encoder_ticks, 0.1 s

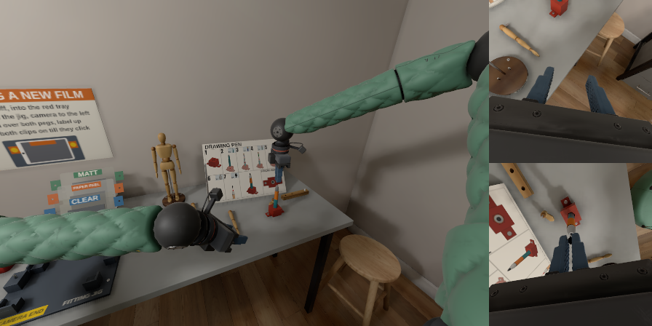R joints -28 130 16 112 118 -63 137, 685 -451 183, 0 -1 -100, -96 28 0, 7. L joints 87 26 -88 136 -128 58 51, 505 -182 157, 28 -69 -67, -93 -37 0, 51. Torso joints 542. Camera 145 -42 555, 82 -39 -41, -42 -91 0
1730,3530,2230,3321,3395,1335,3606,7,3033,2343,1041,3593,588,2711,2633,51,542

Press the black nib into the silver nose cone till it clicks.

1731,3527,2231,3324,3395,1338,3606,0,3033,2342,1041,3593,588,2712,2634,51,542
